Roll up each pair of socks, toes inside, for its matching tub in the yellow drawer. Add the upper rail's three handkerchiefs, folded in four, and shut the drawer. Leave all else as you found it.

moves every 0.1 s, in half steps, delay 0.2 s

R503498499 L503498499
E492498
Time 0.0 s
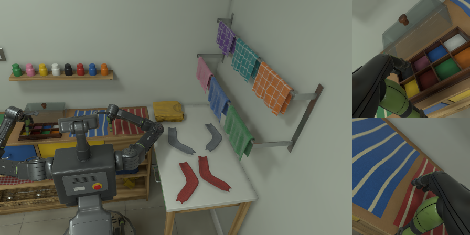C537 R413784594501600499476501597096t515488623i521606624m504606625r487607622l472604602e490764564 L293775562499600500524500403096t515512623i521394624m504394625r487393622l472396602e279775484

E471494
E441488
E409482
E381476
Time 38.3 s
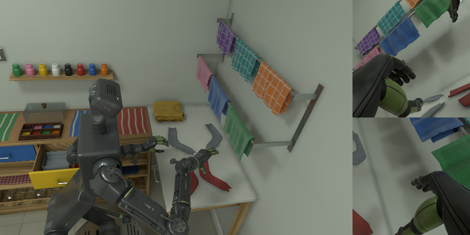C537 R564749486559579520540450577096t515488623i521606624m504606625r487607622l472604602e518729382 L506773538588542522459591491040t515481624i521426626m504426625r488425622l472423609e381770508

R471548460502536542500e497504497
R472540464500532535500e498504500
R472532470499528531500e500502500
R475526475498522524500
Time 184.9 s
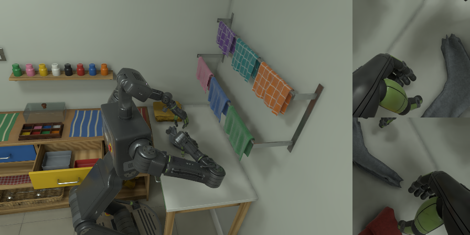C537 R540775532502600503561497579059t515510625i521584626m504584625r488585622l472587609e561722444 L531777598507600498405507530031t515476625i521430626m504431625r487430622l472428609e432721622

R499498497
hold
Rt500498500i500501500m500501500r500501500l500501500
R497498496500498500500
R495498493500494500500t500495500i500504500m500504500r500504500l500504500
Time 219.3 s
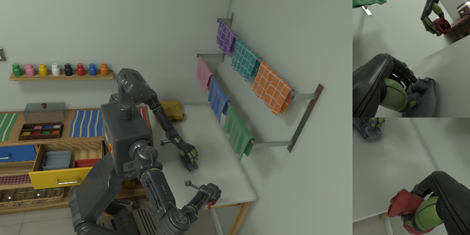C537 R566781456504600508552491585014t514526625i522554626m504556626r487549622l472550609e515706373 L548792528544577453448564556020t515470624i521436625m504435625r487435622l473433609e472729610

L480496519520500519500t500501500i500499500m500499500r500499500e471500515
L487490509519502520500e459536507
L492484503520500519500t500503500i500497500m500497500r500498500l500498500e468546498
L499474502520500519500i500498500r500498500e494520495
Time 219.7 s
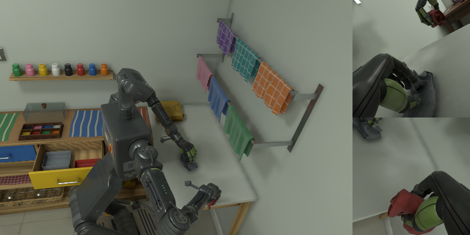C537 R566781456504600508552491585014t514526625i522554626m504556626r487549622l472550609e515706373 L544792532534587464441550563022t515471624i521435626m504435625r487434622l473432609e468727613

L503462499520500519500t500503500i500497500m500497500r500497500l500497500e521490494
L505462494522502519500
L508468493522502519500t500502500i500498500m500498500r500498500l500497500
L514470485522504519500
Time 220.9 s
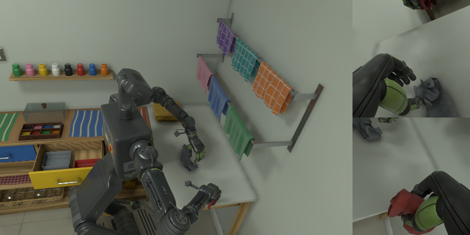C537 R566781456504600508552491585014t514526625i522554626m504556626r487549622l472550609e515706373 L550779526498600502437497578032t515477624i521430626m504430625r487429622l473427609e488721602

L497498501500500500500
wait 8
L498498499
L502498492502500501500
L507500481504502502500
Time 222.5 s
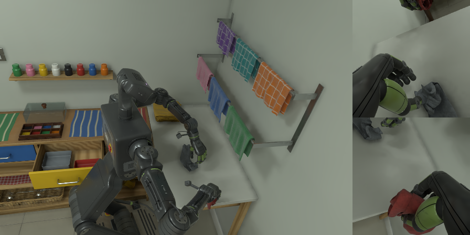C537 R566781456505600508552491585014t514526625i522554626m504556626r487549622l472550609e515706373 L552779522496600505439494579032t515477624i521430626m504430625r487429622l473427609e493720597

L506530478
L499536493502500501500e508514484
L491534509500500500500e496514500
L485528522e488512512
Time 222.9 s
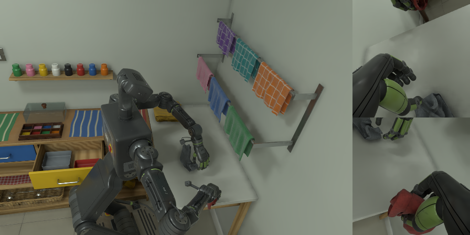C537 R566781456504600508552491585014t514526625i522554626m504556626r487549622l472550609e515706373 L556784515493599510442488581032t515477624i521430626m504430625r487429622l473427609e499722589

L477516529
L473508533
L477508529
L484512519
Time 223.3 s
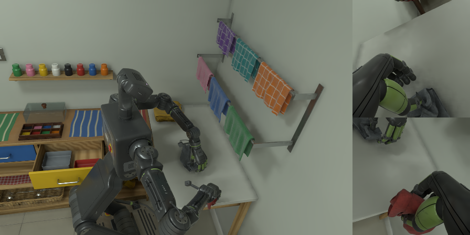C537 R566781456505600508552491585014t514526625i522554626m504556626r487549622l472550609e515706373 L553790518493599510442488581032t515477624i521430626m504430625r487429622l473427609e497724591

L491514509
L497514501
L500510500
L498502499
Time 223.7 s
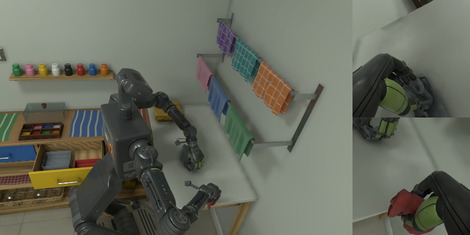C537 R566781456504600508552491585014t514526625i522554626m504556626r487549622l472550609e515706373 L550793523493599510442488581032t515477624i521430626m504430625r487429622l473427609e493726595

hold
hold
Lt501500500
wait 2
L499500502
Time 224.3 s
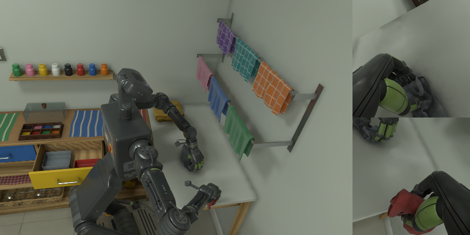C537 R566781456504600508552491585014t514526625i522554626m504556626r487549622l472550609e515706373 L550794522493599510442488581032t515477624i521430626m504430625r487429622l473427609e493727594

L499502502
L497502501
L496502500
L497502501t499500500
L497502501
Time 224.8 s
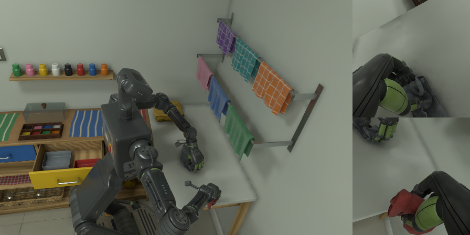C537 R566781456504600508552491585014t514526625i522554626m504556626r487549622l472550609e515706373 L550795522493599510442488581032t515477624i521430626m504430625r487429622l473427609e493727594

L497502501
L496504503
hold
L496502503i500499500
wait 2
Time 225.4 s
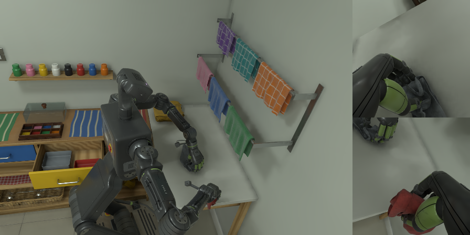C537 R566781456504600508552491585014t514526625i522554626m504556626r487549622l472550609e515706373 L550796522493599510442488581032t515477624i521430625m504430625r487429622l473427609e493727594

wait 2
Lt500495500i500505500m500505500r500506500l500504500
hold
Lt500495500i500505500m500505500r500506500l500505500
Lt500495500i500505500m500505500r500506500l500505500
L497502501t500495500i500505500m500505500r500506500l500505500
Lt500494500i500506500m500505500r500506500l500506500
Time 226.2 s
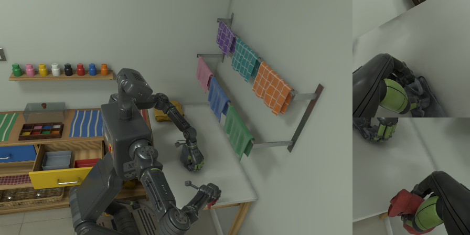C537 R566781456504600508552491585014t514526625i522554626m504556626r487549622l472550609e515706373 L550796522493599510442488581025t515474625i521434625m504434625r487435622l473431609e493727594

Lt500494500i500506500m500506500r500506500l500506500
Lt500497500i500506500m500506500r500506500l500506500
Li500506500m500506500r500506500l500506500
L497502501i500507500m500506500r500506500l500506500
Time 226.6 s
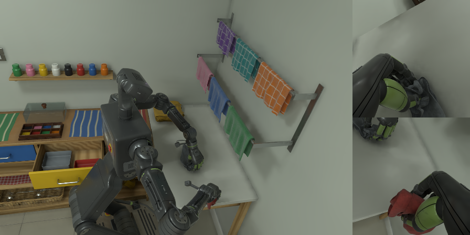C537 R566781456505600508552491585014t514526625i522554626m504556626r487549622l472550609e515706373 L550796522493599510442488580016t515471625i521440626m504441626r487442622l472438609e493727594

Lt501498499i500507499m500506499r500506499l500506500
Li500508498m500507499r500505499l500506500
Lt501493499i500504499m500502499l500505500
L496500503t501484497i499506498m501502499
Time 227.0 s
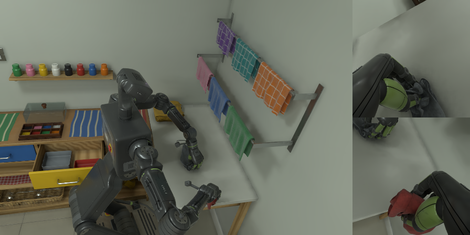C537 R566781456504600508552491585014t514526625i522554626m504556626r487549622l472550609e515706373 L550795522493599510442488580010t514472625i521447626m504447626r487450622l472446610e493727594

Lt502476493i499510496m501504497
L497502501t503473490i499514494m501507496
hold
Lt503476491
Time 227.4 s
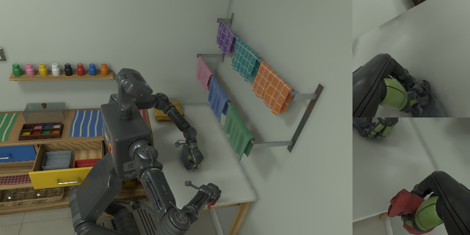C537 R566781456505600508552491585014t514526625i522554626m504556626r487549622l472550609e515706373 L550795522493599510442488581005t515468625i521449626m504449626r487453621l472451610e493727594

hold
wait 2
L496494503496502498500
L496486505493504496500
L492478507488506492500
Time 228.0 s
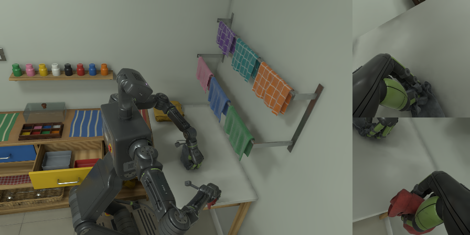C537 R566781456505600508552491585014t514526625i522554626m504556626r487549622l472550609e515706373 L550795522493599510442488581003t515467624i525449626m504448626r487453621l472451610e493727594

L490472511483508489500
L489472514479508488500
L488476516478508485500
L488484516479506488500
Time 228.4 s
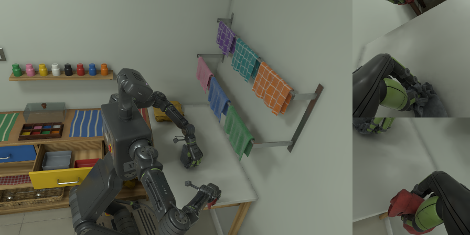C537 R566781456504600508552491585014t514526625i522554626m504556626r487549622l472550609e515706373 L549791524499600500446500584003t515466624i525449626m504448626r487453621l472451610e489728599

L489488513483506489500
L492492512486504491500m500508496
L494496508489502495500
L496498505
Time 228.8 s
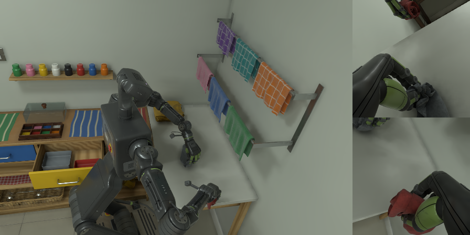C537 R566781456505600508552491585014t514526625i522554626m504556626r487549622l472550609e515706373 L547788526508599486451516585002t515466624i525449626m504448626r487453621l472451610e480730605

L496498503498500499500
hold
hold
hold
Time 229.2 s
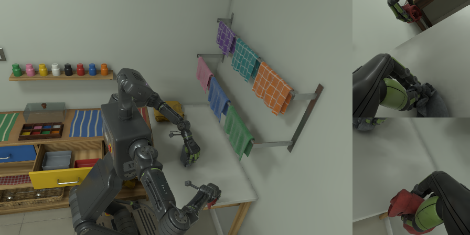C537 R566781456504600508552491585014t514526625i522554626m504556626r487549622l472550609e515706373 L547787527510598482451521585002t515466624i525449626m503448626r487453621l472451610e477732606

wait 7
L495496502495502497500
L494494504490504493500
L491494509485504490500
L490494511481506489500
L488496516478506489500
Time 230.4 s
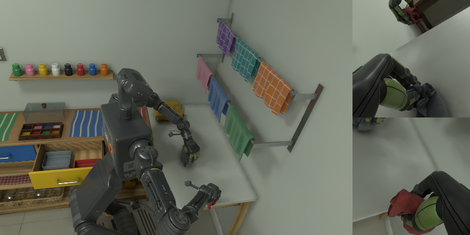C537 R566781456504600508552491585014t514526625i522554626m504556626r487549622l472550609e515706373 L546787527512597478453525585002t515465624i525449626m503448626r487453621l472451610e475734607

L488498516478508489500t502478492
L489500519478508489500
L489500519478510489500
L488502521478510489500
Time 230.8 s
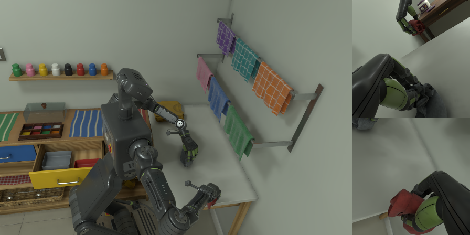C537 R566781456505600508552491585014t514526625i522554626m504556626r487549622l472550609e515706373 L545786529518591463460541582002t515465624i525449626m503448626r487453621l472451610e466741608

L488504521478510489500
L487510522479512492500
L486516524481512493500e492524485
L489516523483512494500
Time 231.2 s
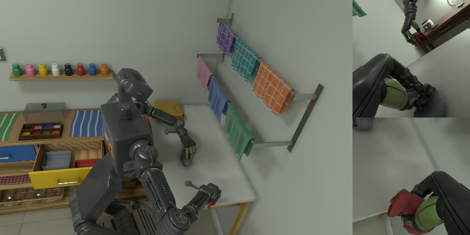C537 R566781456504600508552491585014t514526625i522554626m504556626r487549622l472550609e515706373 L543786533521582447469557576001t515464624i525448626m503448626r487453621l472451610e459750605

L490514520485510495500
L492512516488508497500
L492510512492506498500
L495504506496502498500
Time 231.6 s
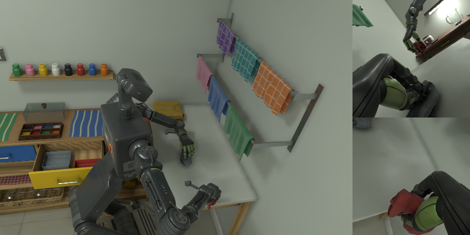C537 R566781456504600508552491585014t514526625i522554626m504556626r487549622l472550609e515706373 L541789537520573435479568570001t515464624i525448626m503448626r487453621l472451610e458755601

hold
hold
hold
L497498501500502500500
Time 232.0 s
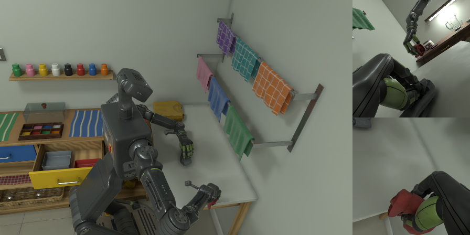C537 R566781456504600508552491585014t514526625i522554626m504556626r487549622l472550609e515706373 L540791539519570432481571568001t515464624i525448626m503448626r487453621l472451610e459756600

L497498501502502501500t501483495i495511496m501506497r500498501l500498500
L498496499502502501500t500492498i496503498m501500498r500493501l499494500
L499496502502504501500t500501500i497495499m501494499r500492500l500490500
L499498502503504499500t500503500i499492499m501493499r500489500l500491500
L497498501504502500500t501502500i499490499l500493500
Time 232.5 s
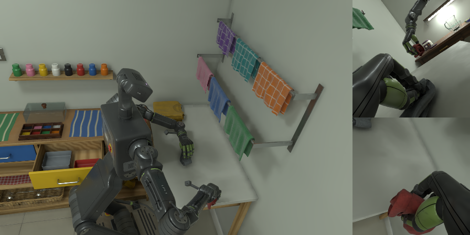C537 R566781456504600508552491585014t514526625i522554626m504556626r487549622l472550609e515706373 L540790539518571432481570569002t515464624i522447626m503446626r487450622l472449610e459756600

L496496500504502502500t501505501i499490498m500494500r500493500l500493500
Lt500506500i500494499m500495500r500494500l500493500
L498498504502500501500t500504500i500498500
L497498505506500501500t500503500m500498500l500497500
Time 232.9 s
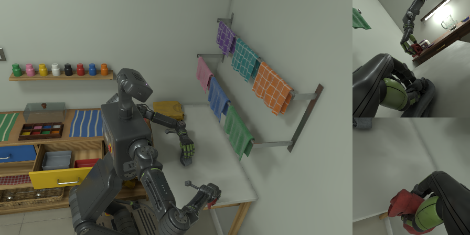C537 R566781456504600508552491585014t514526625i522554626m504556626r487549622l472550609e515706373 L540790539516573434483568571014t515467624i521437625m504439625r487439622l472438610e460755600

L495496515514500503500t500501500
L492496525522500504500
L490496529526500506500
L492494525528500507500t500501500i500499500m500499500r500498500l500498500
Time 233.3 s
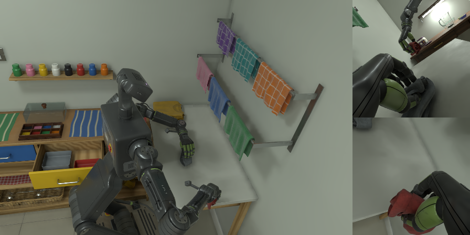C537 R566781456504600508552491585014t514526625i522554626m504556626r487549622l472550609e515706373 L540790540515577438482564575022t515471624i521434625m504435625r487435622l472433610e460753602

L496484513528500507500e514454527
L499472502530500508500t500503500i500497500m500497500r501497500l500497500e517450524
L500462496530500506500e519452520
L498460495529500505500t500503500i500497500m500497500r500497500l500497500e523452516
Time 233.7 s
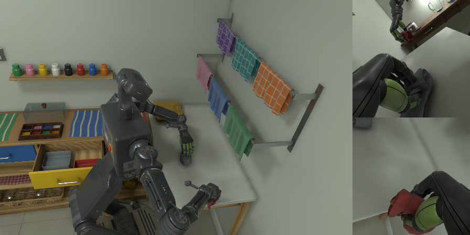C537 R566781456505600507552491585014t514526625i522554626m504556626r487549622l472550609e515706373 L538789546511589455479546586023t515472624i521434625m504434625r487433622l472431610e461745608

L500464491528498507500t500502500
L503470486527496509500t500502500i500498500m500498500r500498500l500498500
L503476475527496509500t500502500
L506480470527496509500t500502500i500499500m500499500r500499500l500499500
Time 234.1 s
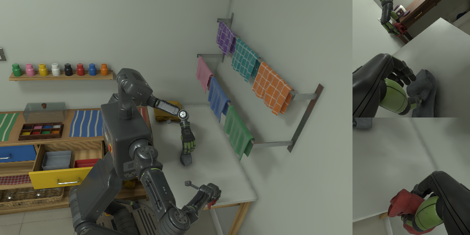C537 R566781456505600508552491585014t514526625i522554626m504556626r487549622l472550609e515706373 L539782545506597476476525594030t515475624i521431625m504431625r487430622l472428610e466734612

L507484468525494508500m500499500
L507488468523492507500
L504492473518494504500
L502494481513496502500
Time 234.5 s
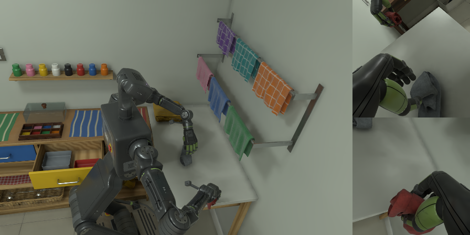C537 R566781456504600508552491585014t514526625i522554626m504556626r487549622l472550609e515706373 L540779540500600497472503596033t515477624i521429625m504429625r488429622l472427610e475727609

L500496491
hold
L497498501500500500500
hold
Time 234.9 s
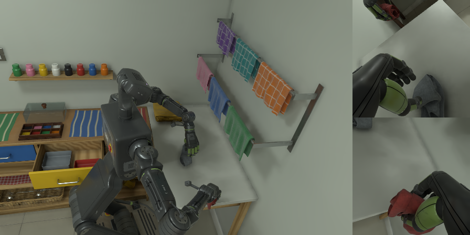C537 R566781456504600508552491585014t514526625i522554626m504556626r487549622l472550609e515706373 L541778536498600507468493595033t515477624i521429625m504429625r487429622l472427610e481724606

hold
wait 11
L496498505494500499500
L496498509487500496500t500499500m500501500
L495500515478502494500i500501500
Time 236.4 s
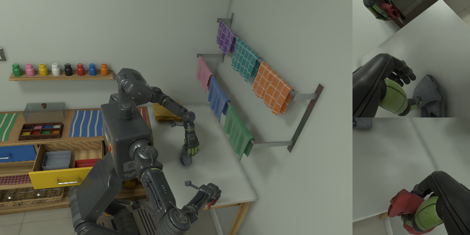C537 R566781456504600508552491585014t514526625i522554626m504556626r487549622l472550609e515706373 L541778536498600506468493595033t515477624i521429625m504429625r487429622l472427610e482724606

L494500517473502491500i500499500r500501500l500501500
L493500519471502490500t501495499i500502499m500501499
L494502517471502490500t501500500i500499500m500501500r500502500l500502500e461528512
L497504516471500490500t500495499i500502500m500502500
